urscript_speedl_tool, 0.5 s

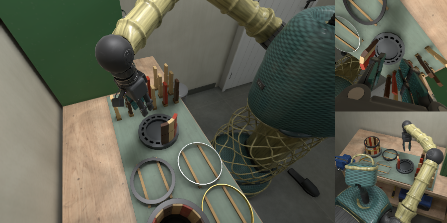R -85 430 396, 16 97 18, -76 0 65, 37. Base. Camera 653, 1 76 65, 100 -1 0

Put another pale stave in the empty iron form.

speedl(in_tool([0.017, 0.225, 0.002, -0.23, 0.32, -1.52]), a=5)
rq_move(171)
set_base([0.000, 0.000, 0.000])
